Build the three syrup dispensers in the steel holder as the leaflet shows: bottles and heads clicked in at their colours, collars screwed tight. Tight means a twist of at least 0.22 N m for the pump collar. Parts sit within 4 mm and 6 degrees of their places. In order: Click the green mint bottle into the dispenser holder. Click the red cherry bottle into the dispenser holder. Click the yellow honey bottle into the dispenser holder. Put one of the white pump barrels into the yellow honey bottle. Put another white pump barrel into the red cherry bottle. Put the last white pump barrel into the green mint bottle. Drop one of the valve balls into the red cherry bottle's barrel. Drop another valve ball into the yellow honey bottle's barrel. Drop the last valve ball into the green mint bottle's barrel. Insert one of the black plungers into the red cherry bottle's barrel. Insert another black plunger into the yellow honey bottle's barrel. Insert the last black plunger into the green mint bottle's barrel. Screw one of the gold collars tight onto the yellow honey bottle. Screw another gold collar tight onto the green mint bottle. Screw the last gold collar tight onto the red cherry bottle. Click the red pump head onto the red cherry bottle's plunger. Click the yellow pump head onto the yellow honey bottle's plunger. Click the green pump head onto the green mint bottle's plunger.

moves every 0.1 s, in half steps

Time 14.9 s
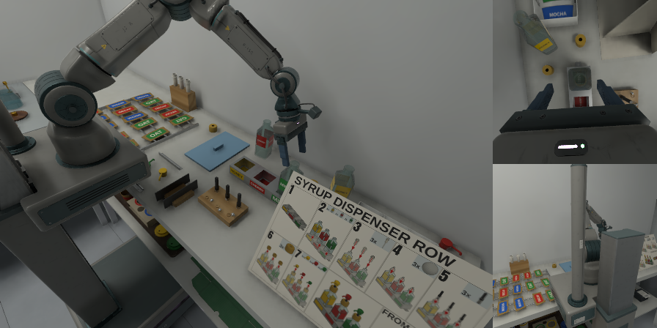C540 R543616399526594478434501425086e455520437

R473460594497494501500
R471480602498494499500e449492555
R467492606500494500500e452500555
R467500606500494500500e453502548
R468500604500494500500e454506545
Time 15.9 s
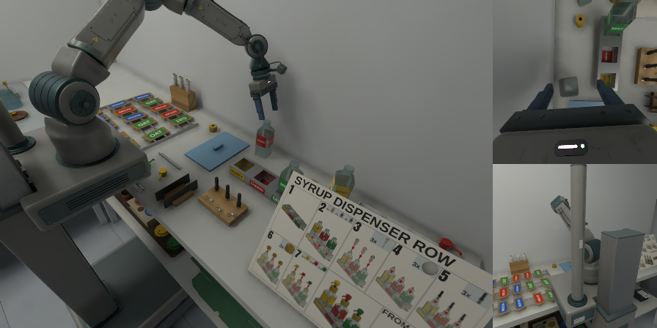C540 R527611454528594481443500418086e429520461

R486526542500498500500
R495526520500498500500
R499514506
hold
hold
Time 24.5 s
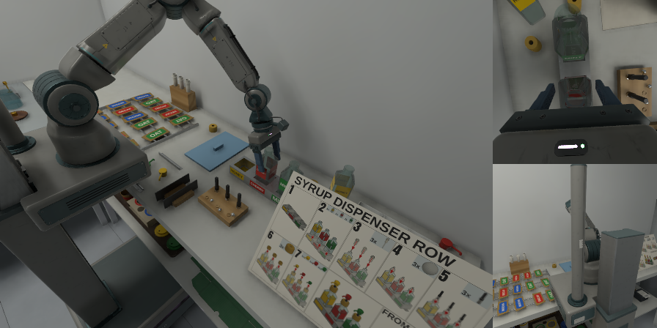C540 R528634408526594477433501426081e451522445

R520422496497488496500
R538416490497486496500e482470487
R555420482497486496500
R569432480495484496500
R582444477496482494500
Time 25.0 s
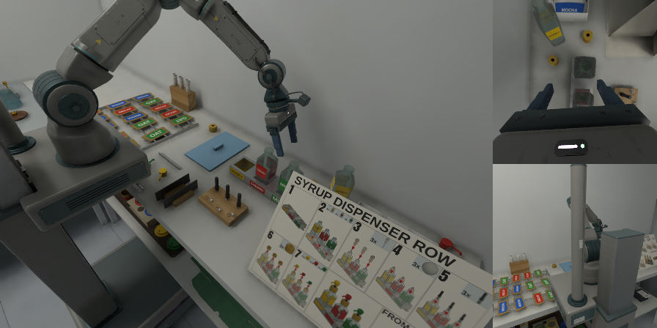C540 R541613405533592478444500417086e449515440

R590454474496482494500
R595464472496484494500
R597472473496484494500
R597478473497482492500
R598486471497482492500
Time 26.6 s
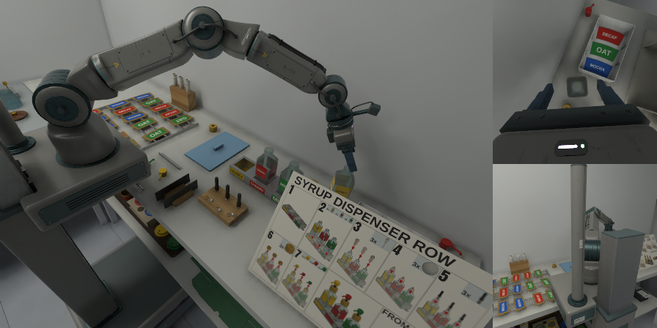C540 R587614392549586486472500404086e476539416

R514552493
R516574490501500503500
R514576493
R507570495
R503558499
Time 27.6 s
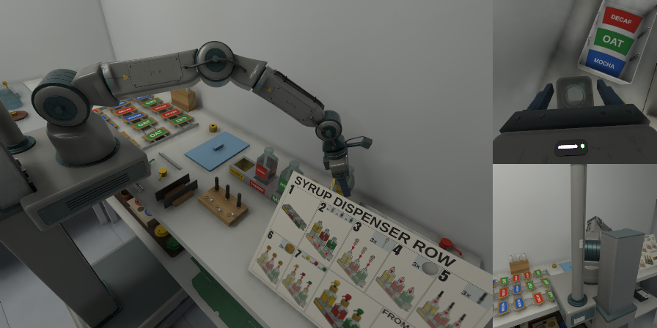C540 R591639390548587486472500404086e482556413

hold
hold
R500498500500500500460
R500498500500500500460
R500500500500500500460
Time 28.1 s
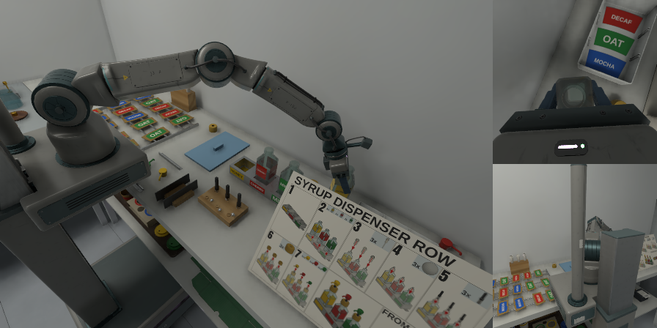C540 R591639390548587486472500404057e482556413

R500500500500500500490
R500500500500500500490
R500500500500500500490
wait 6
R499502502
hold
hold
R499476502
R497448501500502500500
R492414503498506499500
R481398507500508500500
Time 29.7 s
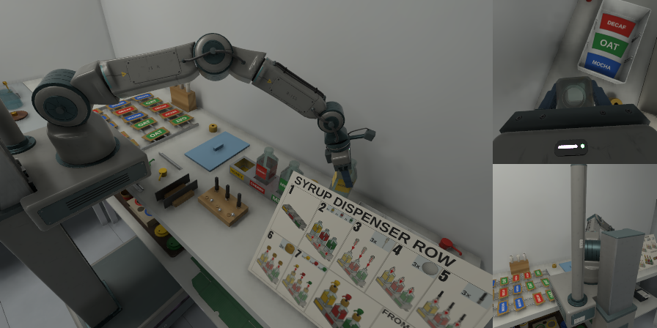C540 R590630391548587485470500404058e480550415

R472392511500510500500
R460396514500510500500
R448404521500510500500
R435412529500510500500
R425424533500512500500
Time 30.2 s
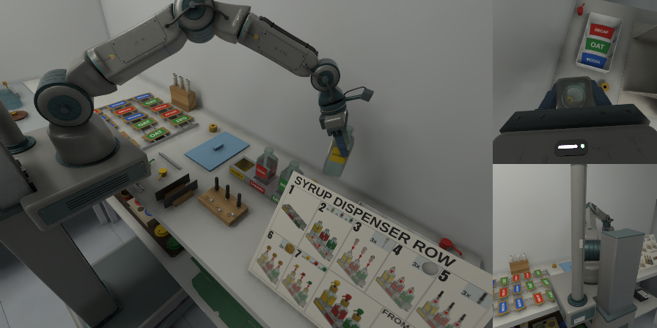C540 R578603396547587482462501407058e468528424

R417434535500512500500
R411446537499512502500e422440556
R406454539499512502500
R402464542500512500500
R401470541498512499500
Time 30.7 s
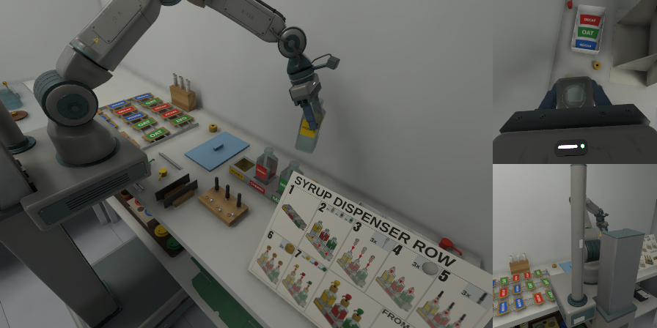C540 R554590406544587477452501412058e447511437

R400480543499512502500
R399488545499512502500
R400502543500512500500
R400516543500512500500
R408538540499512502500
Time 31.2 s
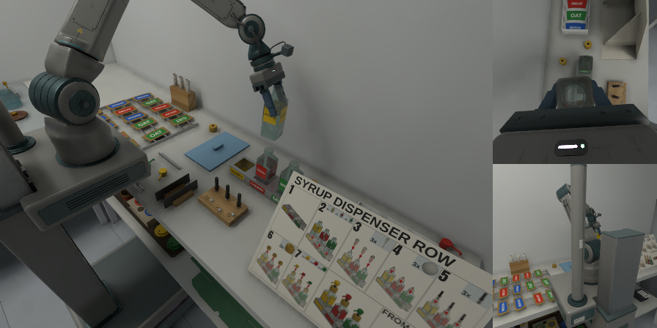C540 R527589417541587473443501418058e423503447

R418560536497510501500e447518550
R435580529498510499500e470530550
R450590521500510500500e490536544
R465596512502510501500
R479594508502508501500
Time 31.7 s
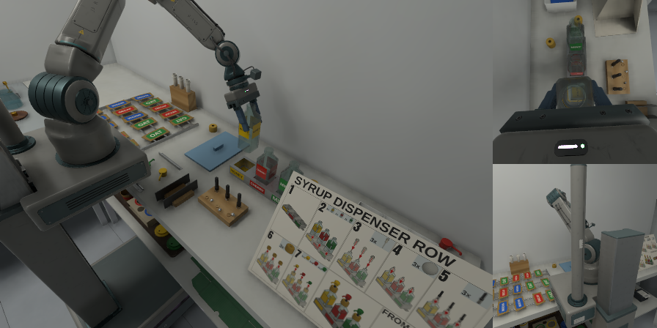C540 R511610424539587468436501424058e417511459

R489578504499506502500
R495558502499504502500
R497530501500502500500
R498508499
hold
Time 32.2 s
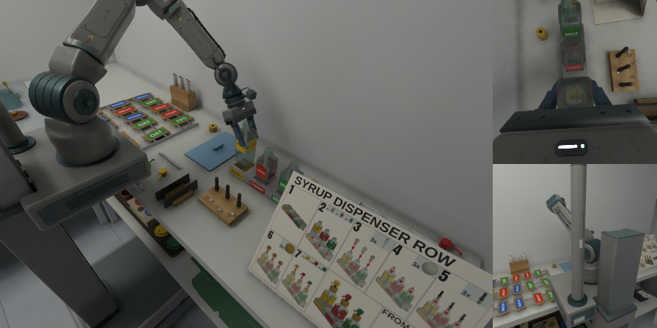C540 R510624424537587467433500426058e422518463

hold
R502510501
R502522501502502501500
R502526501
R500524500
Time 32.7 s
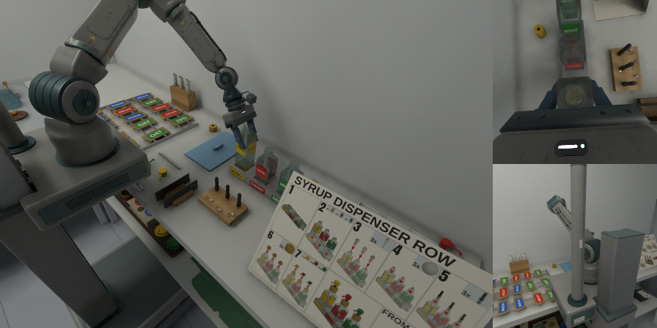C540 R510627425536587467432501427058e424519463

R499522502
R500522500
R500524500
R498524499
R497516501
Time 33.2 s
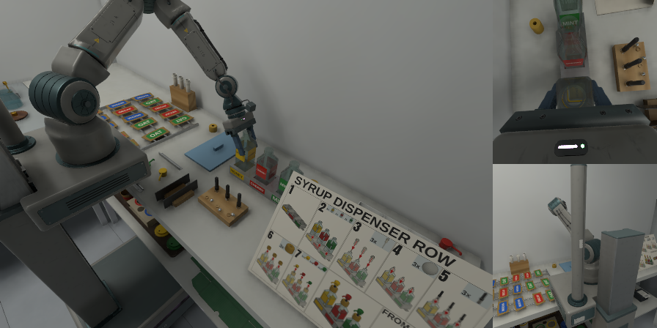C540 R510634425537587467432501426058e428523464

hold
hold
hold
hold
R500510500
R500520500
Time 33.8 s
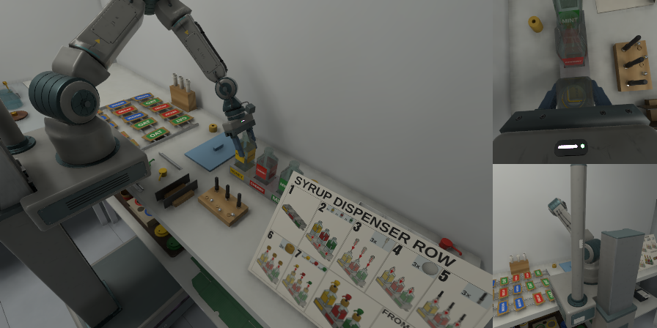C540 R510636425537587467432501426058e428524464

R500526500
R500526500
R499526502
R499532502
hold
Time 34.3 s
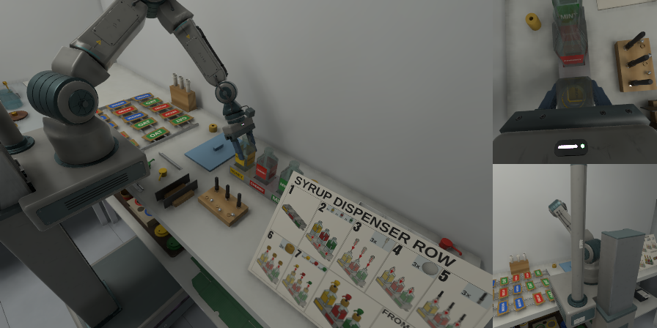C540 R510639425537587467432501427058e430526465

R499534502
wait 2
R499518502
R500506500
R500500500
R500496500
hold
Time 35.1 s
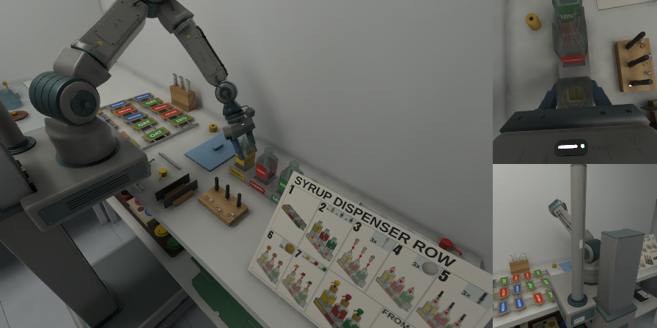C540 R510639425537587467432501427058e430525465

R500494500
hold
hold
R499494502500498500522
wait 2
R498502499
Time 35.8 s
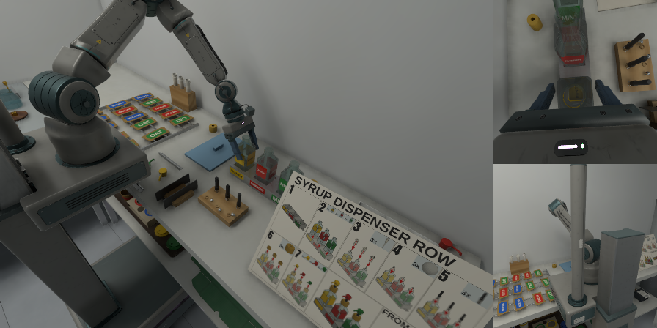C540 R510638425537587467433501426080e429524465

R500490500
R499464502501498503500
R491438514501494503500
R484418528501490503500
R472416549503486504500
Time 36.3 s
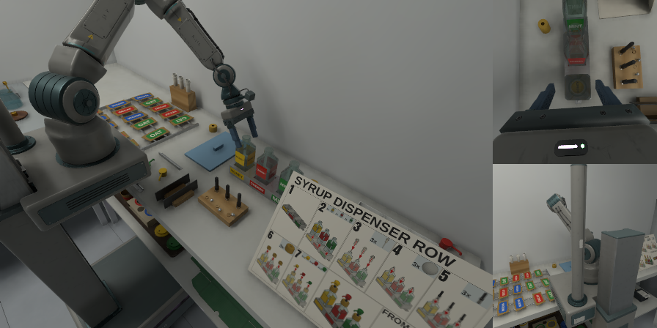C540 R508623429537588470437500422080e422517462

R462426566503484504500
R456440579503484504500
R451452588503484504500
R450462591503484504464
R449470593502484505500
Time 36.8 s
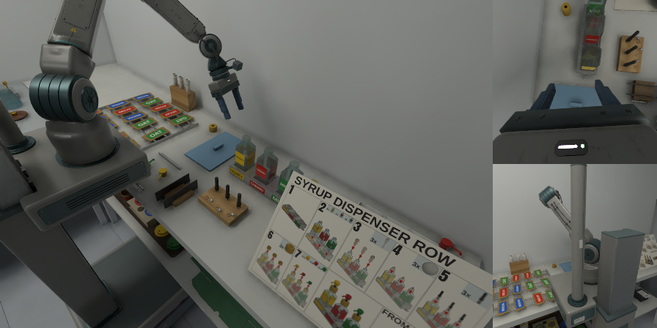C540 R494609451538590478450501414062e401508460

R448478595502484505500
R447482597502484505500e445500503
R445486596502484505500e449504504
R445488596503484504500e454504503
R445492596505482504500e462504502
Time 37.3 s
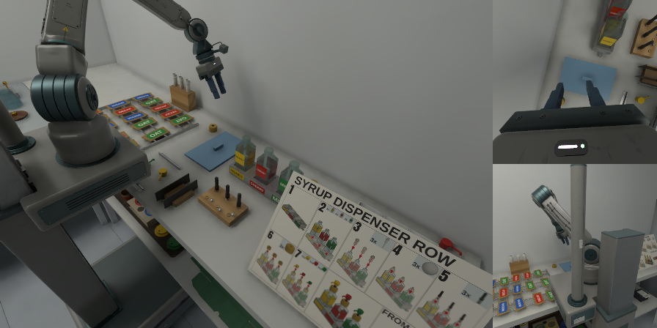C540 R480605477537592486463500407044e386508461

R444494598504482506500
R444496598502484505500
R444498598502484505500
R444500598502482505500
R445500596502482505500
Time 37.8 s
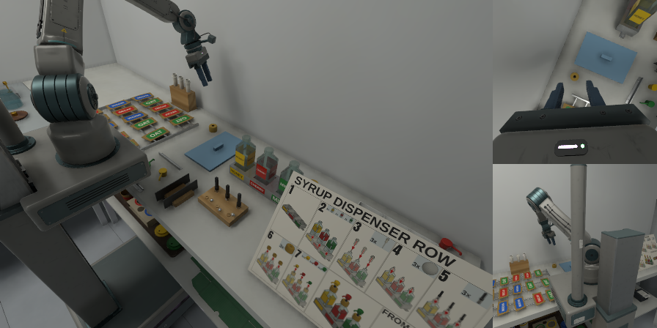C540 R464604503534594493479501402044e379511463

R444502598502482505500
R444502598502484505500
R445504596502484505500
R445504596501482507500
R445506596501482507500e496538527
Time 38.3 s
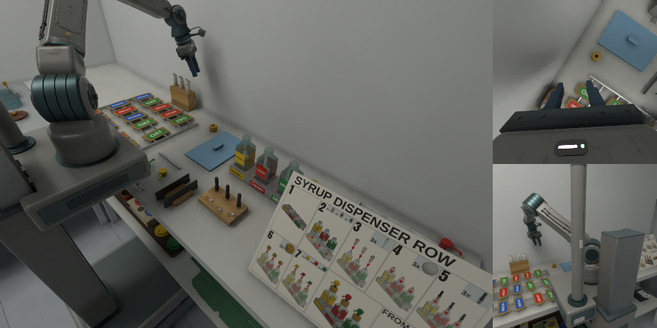C540 R449604530530595499494500400044e377517468

R444506598502484505500
R444510593500484504500
R451514583500486504500
R464520565500488504500
R477526544501490503500
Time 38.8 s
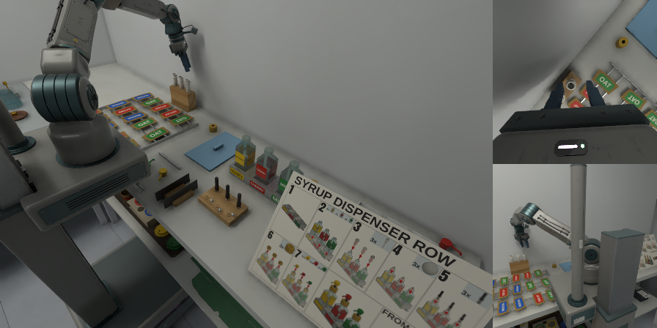C540 R436608551526597502507500400044e378529476

R487522523
R497512507502498501500
hold
hold
hold
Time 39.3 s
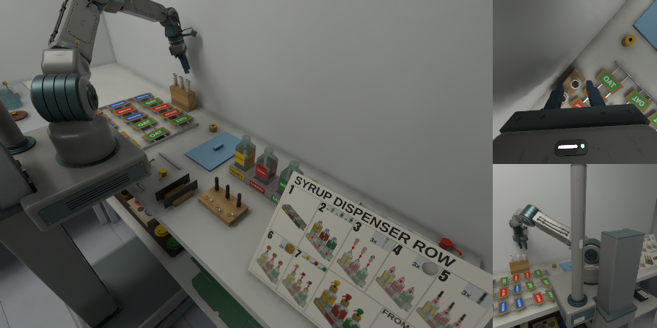C540 R435611553525597503509501400044e378532477

R496518498
R496538500
R496546500
R500540500
R501532498
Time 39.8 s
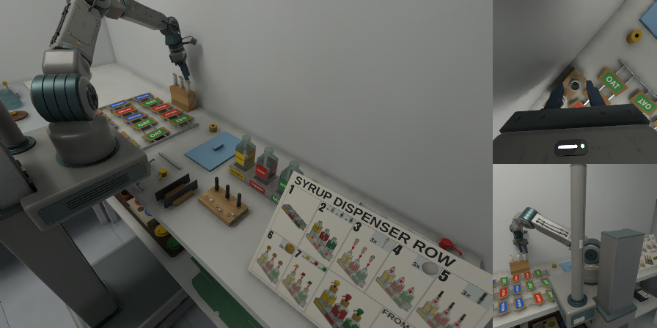C540 R435620553526597503509501400044e378535479

R501522498
R500514500
R500508500
hold
hold
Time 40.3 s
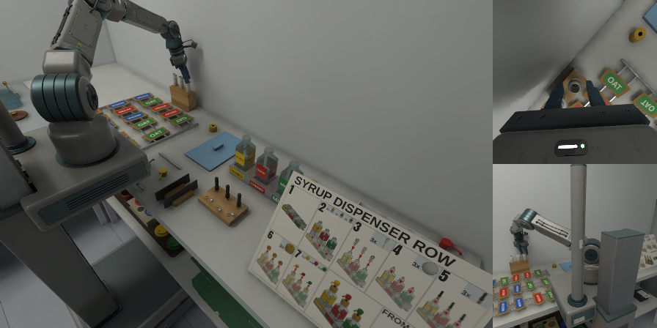C540 R435623553525597503509501400044e378537480

R500500500500500500460
R500500500500500500460
R500500500500500500474
hold
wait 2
R500474500
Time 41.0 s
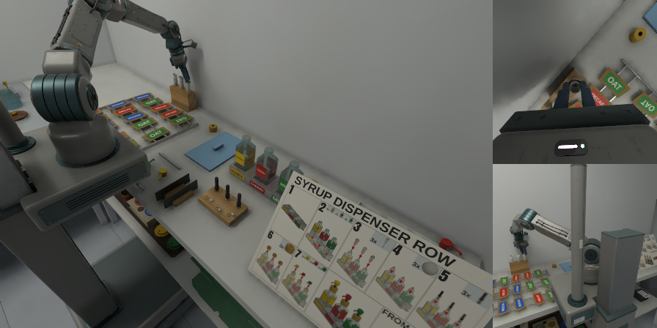C540 R435623553525597503509501400021e378537480

R500444500
R501418498
R501404498e498464481
R501400498
R503408493
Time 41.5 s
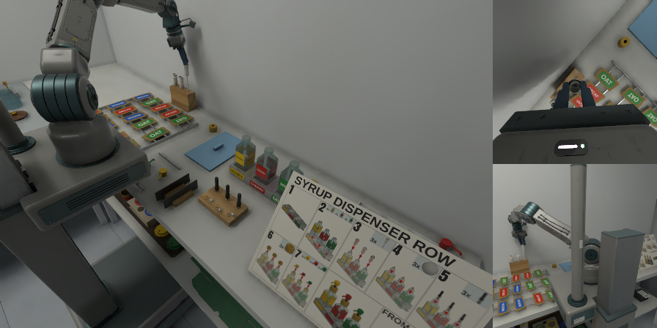C540 R435599553526597503509501400021e378528475

R521424466
R536442438
R547460420
R550474413
R551484411e503450457
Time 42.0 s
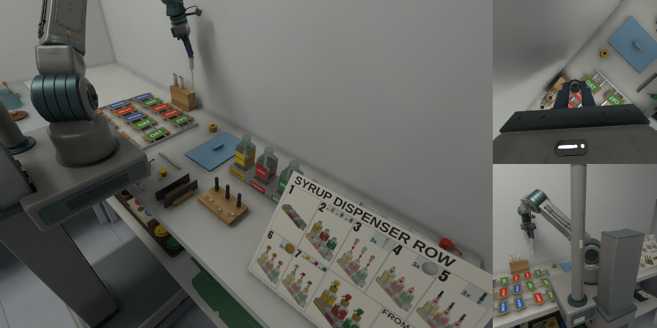C540 R445587534525597503509501400021e379513465

R550488409e505454458
R553488408e512456457
R555488409e516458457
R552488410e518460458
R552488410e521462457
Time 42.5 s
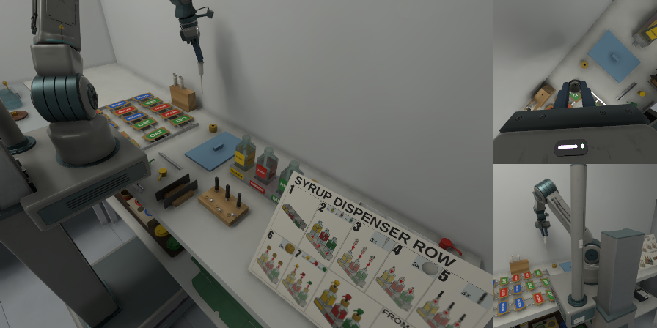C540 R460584510525597503509501400021e382501453

R552488410e523466458
R552490410500498500500e525468457
R552488410e525470457
R552488410
R552488410
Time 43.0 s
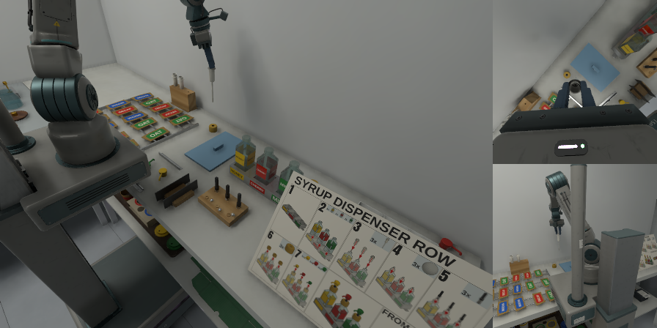C540 R474582486526597504510501401021e389492441

R553490408
R552490410
R552488410
R552488410
R552488410
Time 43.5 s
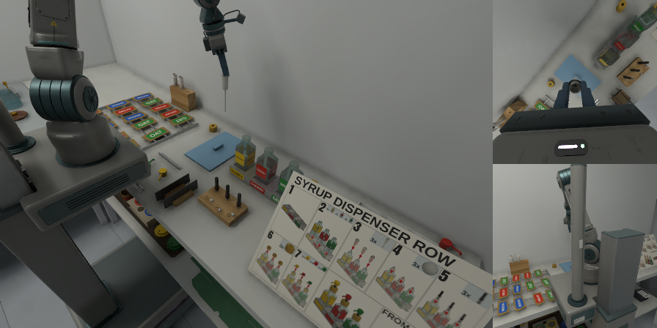C540 R488579461526597504510501401021e398487430

R552490410
R552490410e527496482
R552490410
R553490412
R549496417
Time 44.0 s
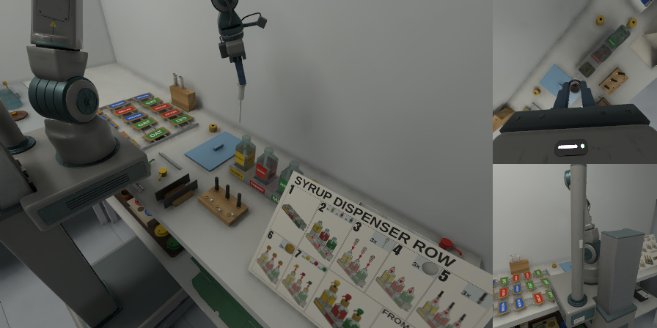C540 R502576437526597504510501401021e406486424

R541504429
R529514449
R518520471
R509516486
hold
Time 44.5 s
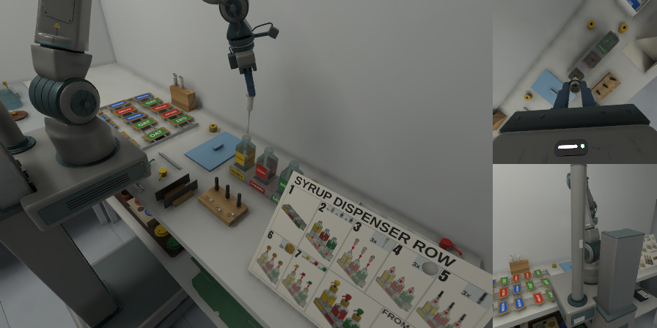C540 R508580427526597503510501400021e413487423

hold
hold
R498514499
R498530499499500502500
R498550499
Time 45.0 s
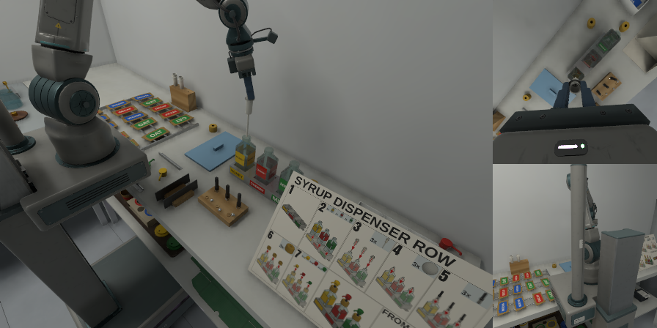C540 R508584427525597503510500400021e414488424

R500566500
R500572500
R498572499
R498562499
R500550500e523518517
